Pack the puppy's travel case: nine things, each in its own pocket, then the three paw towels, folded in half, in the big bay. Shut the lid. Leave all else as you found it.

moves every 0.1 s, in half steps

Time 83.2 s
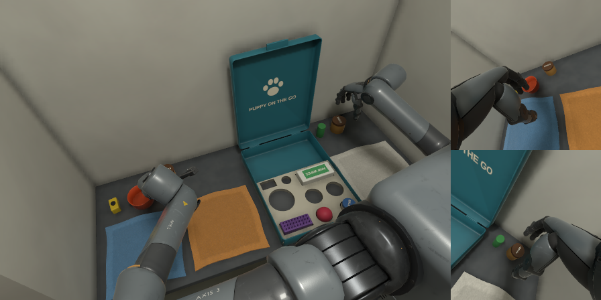C549 R603682453500600500470500595080t517498624i528595625m506595625r483595621e655664358 L442679366500600500568500426052t517487623i527419625m506419624r487460566e464603261

Rt500494499i501508499m500506500r503468491
Rt500491499i501509499m500510500r504449469
Rt500491499i501508499m500510500r503457452
Rr501479458
Rr500495476
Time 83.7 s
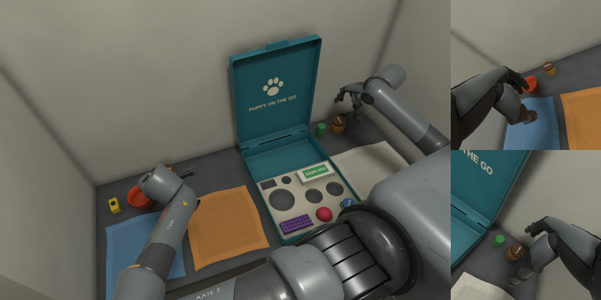C549 R603682453500600500470500595096t517488622i529605624m506606625r487541573e655664358 L442679366499600500568500426052t517487623i527419625m506419624r487460566e464603261

hold
Rr500500496
R501502502t500505502i499494501m500495500r500500498
R502506507t500510502i499489501m500489500
R502510513t500510501i499490500m500488500
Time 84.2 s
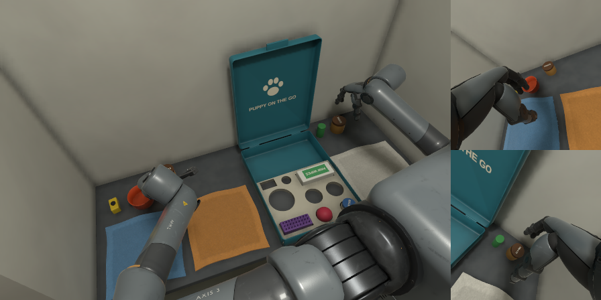C549 R603683454500600500470500595087t517494624i528595626m506599625r487540567e655663358 L442679366499600500568500426052t517487623i527419625m506419624r487460566e464603261

R503512520i499494499m500490500
R503518526t500504500i500500499m500495500
R503522530t500501500m500499500
R505524531t500506501i500497500m500498500r500500499
R507522531t500502500i500499500m500499500r500500501
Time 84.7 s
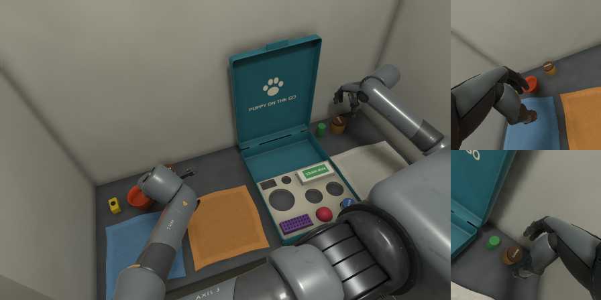C549 R604688462500600500470500595074t517501624i528592625m506592625r487540566e653662362 L442679366499600500568500426052t517487623i527419625m506419624r487460566e464603261

R506526529t500503500i500499500m500498500r500500499
R503528526t500500499m500501500r500500501
R503532520501500498500m500501500
R502534513
R500534508
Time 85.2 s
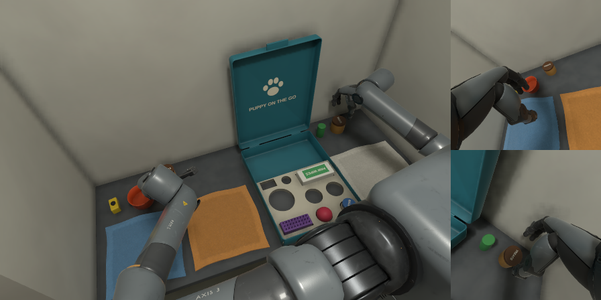C549 R605697468500600500470501595074t517502623i528592625m506592625r487540567e651662365 L442679366499600500568500426052t517487623i527419625m506419624r487460566e464603261

R501532504
R501526502
R500520500
R500512500
hold
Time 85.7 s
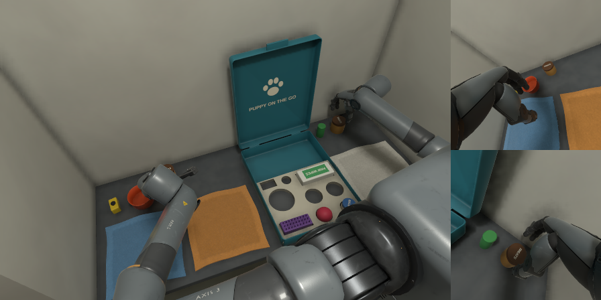C549 R605702468500600500470500595074t517502623i528592625m506592625r487540567e650662364 L442679366499600500568500426052t517487623i527419625m506419624r487460566e464603261

hold
R500500500
hold
R500502500t500501501i500499500m500499500
R500508500
R500514500
R500520500
R499526502
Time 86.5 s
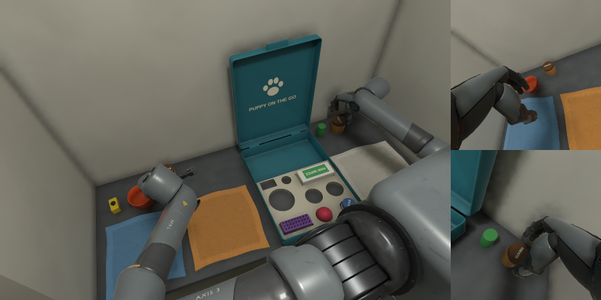C549 R605705468500600500470500595072t517503624i528591625m506591625r487540567e650662364 L442679366500600500568500426052t517487623i527419625m506419624r487460566e464603261

R499532502
R498532501
R498528501
R500520500
R500516500
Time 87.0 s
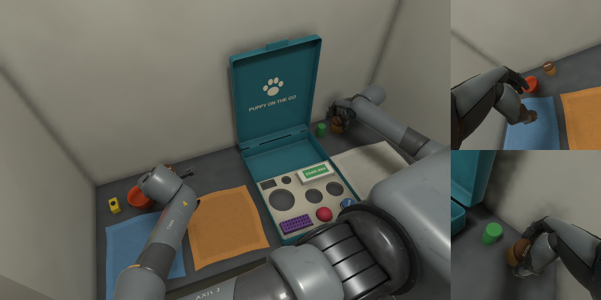C549 R605713469500600500470500595072t517503624i528591625m506591625r487540567e648663364 L442679366500600500568500426052t517487623i527419625m506419624r487460566e464603261

R500510500
R500504500
R500502500499500502500
hold
hold
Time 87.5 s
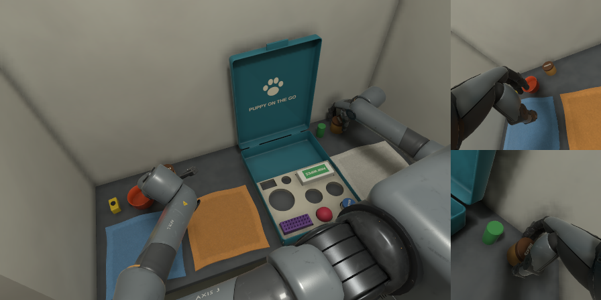C549 R605714469499600500470500595072t517503624i528591625m506591625r487540567e648663364 L442679366499600500568500426052t517487623i527419625m506419624r487460566e464603261

Rt499503500i500495500m500495500
hold
Ri500495500m500495500
Rt500502500i500495500m500495500
Rt500503500i500495500m500495500
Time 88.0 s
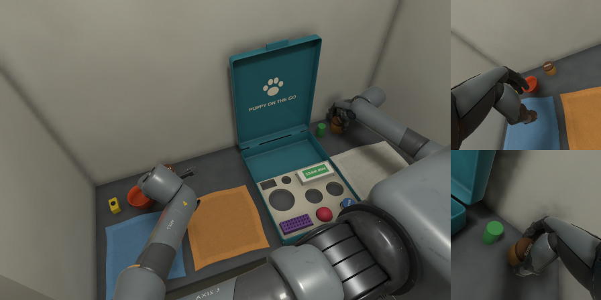C549 R605714469499600500470500595062t517506624i527584625m506584625r487540567e648663364 L442679366499600500568500426052t517487623i527419625m506419624r487460566e464603261

Ri500495500m500495500
Rt500503500i500495500m500495500
Rt500503500i500495500m500495500
Ri500495500m500495500
Rt500503500i500495500m500500499
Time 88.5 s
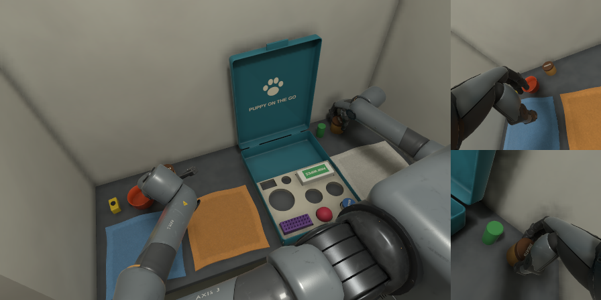C549 R605714469500600500470500595052t517509624i526577625m506578625r487540567e648663364 L442679366499600500568500426052t517487623i527419625m506419624r487460566e464603261

Rt500500499i500499500m500499500
Rt500505499i500498499m500497499r500500498
Rt501511499i500496499m500494499r500500497
Rt501513499i500494499m500494498
Rm500494499r500500497
Rt501514499i499492499m500492499r500500497
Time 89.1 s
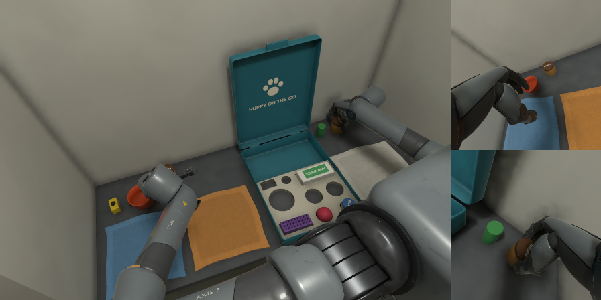C549 R605714469500600500470500595049t517511623i526576624m506577624r487540564e648663364 L442679366499600500568500426052t517487623i527419625m506419624r487460566e464603261

Rr500500497
Rr500500497
hold
Rr500500497
hold
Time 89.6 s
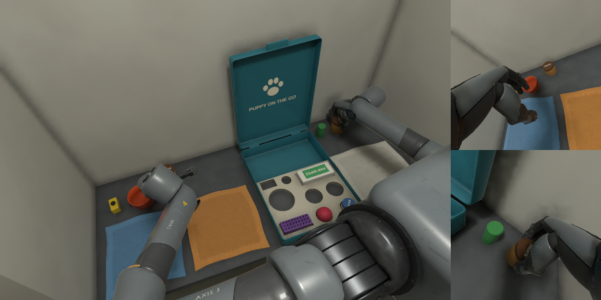C549 R605714469500600500470500595049t517510623i526575624m506576625r487540560e648663364 L442679366499600500568500426052t517487623i527419625m506419624r487460566e464603261

R501494498
R501482498r500501499
R501468496
R499454496
R500440494r500501499
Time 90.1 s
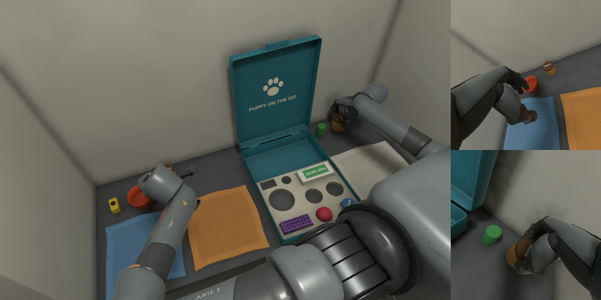C549 R605708468499600500470500595049t517510623i526575624m506576625r487541558e649663363 L442679366499600500568500426052t517487623i527419625m506419624r487460566e464603261

R498428491501500498500
R497428482
R491438468
R486458450
R478480433
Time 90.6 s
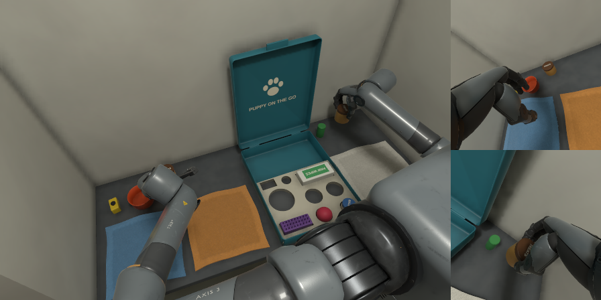C549 R603691461500600500470500595049t517510623i526575624m506576625r487542557e652663360 L442679366500600500568500426052t517487623i527419625m506419624r487460566e464603261

R476492420
R473498415
R474500413
R473500415
R473500415
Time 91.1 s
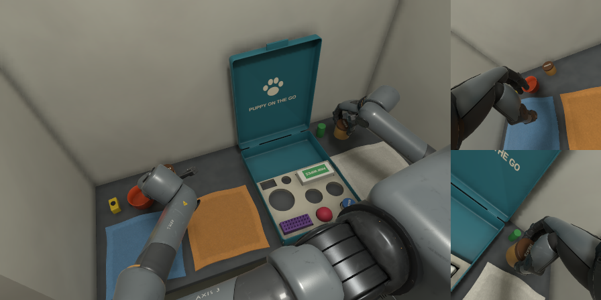C549 R596690438500600501470499595049t517510623i526575624m506576625r487542557e654667344 L442679366500600500568500426052t517487623i527419625m506419624r487460566e464603261

R474500413
R474500413
R473500415
R473500415
R474500413
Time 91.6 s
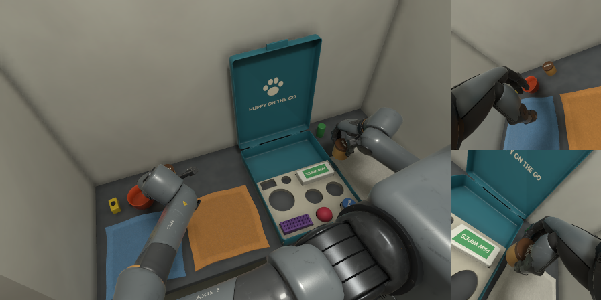C549 R589691414500600501470500596049t517510623i526575624m506576625r487542557e655668327 L442679366500600500568500426052t517487623i527419625m506419624r487460566e464603261

R474500413
R473500415e511488449
R475506422
R478514433
R485526452
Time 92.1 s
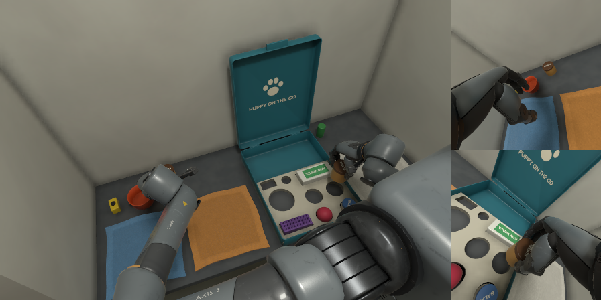C549 R582692392500600501470499596049t517510623i526575624m506576625r487542557e657665313 L442679366500600500568500426052t517487623i527419625m506419624r487460566e464603261

R493540475
R498544491
R501536498
R501522502 L500500500
hold
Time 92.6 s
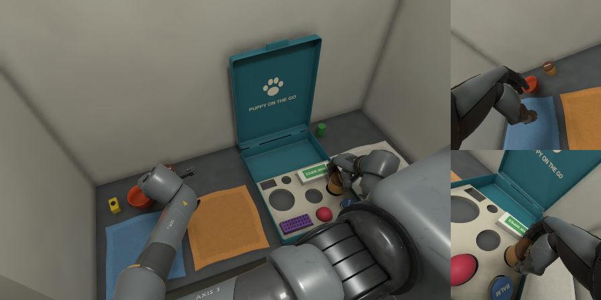C549 R582701389501600500470500595049t517510623i526575624m506576625r487542557e659663310 L442679366500600500568500426052t517487623i527419625m506419624r487460566e464603261

hold
hold
R500502500
R499504502
R499506504499500502500
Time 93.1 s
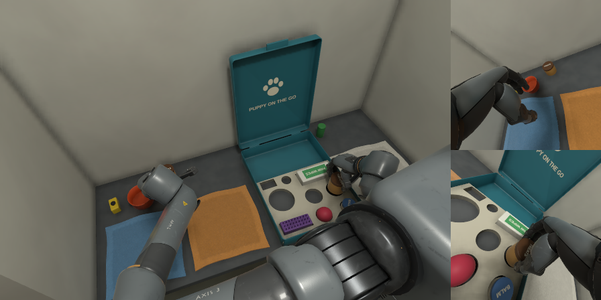C549 R581702389500600500470500595049t517510623i526575624m506576625r487542557e659663310 L442679366499600500568500426052t517487623i527419625m506419624r487460566e464603261

R498508506
R499510504
R499508502
R500508500
R500510500t500515499m500492497r500501500
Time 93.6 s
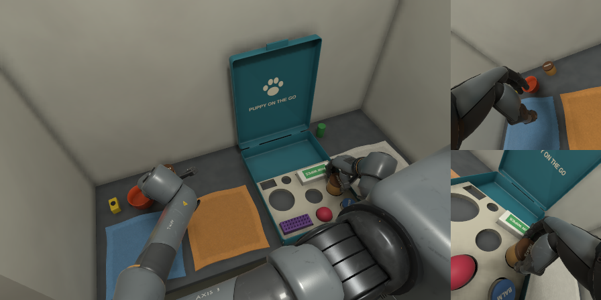C549 R581705390500600500470500595049t517510623i526575624m506576625r487542557e659664310 L442679366499600500568500426052t517487623i527419625m506419624r487460566e464603261

R500510500
R500510500
R500510500
R500510500
R500510500
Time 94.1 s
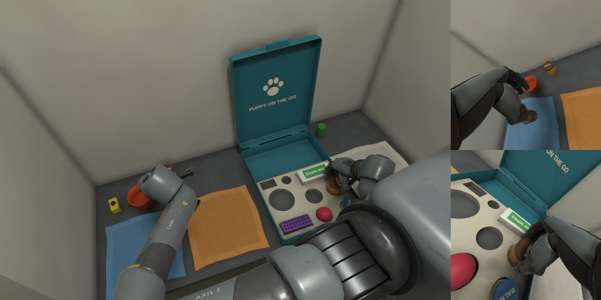C549 R581708390500600500470500595049t516510623i526575624m506576624r486543557e659663310 L442679366499600500568500426052t517487623i527419625m506419624r487460566e464603261

R500510500
R500510500
R500508500
R500500500
hold
